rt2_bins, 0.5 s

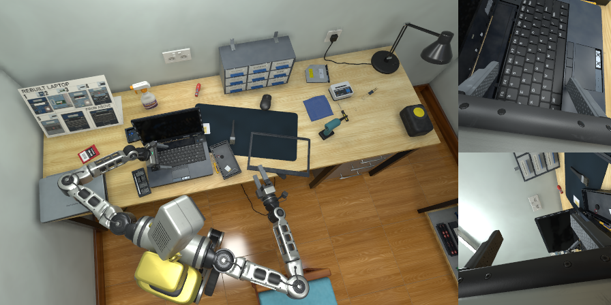R 460 -241 216, 76 64 -5, -12 6 -99, 110. L 438 236 46, 38 -60 -71, -85 -53 0, 110. Base. Camera 42 -241 1511, 34 11 -93, 33 -94 1

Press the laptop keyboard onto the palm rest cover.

0 128 128 128 128 128 128 0 146 100 130 128 128 128 138 128 128 128
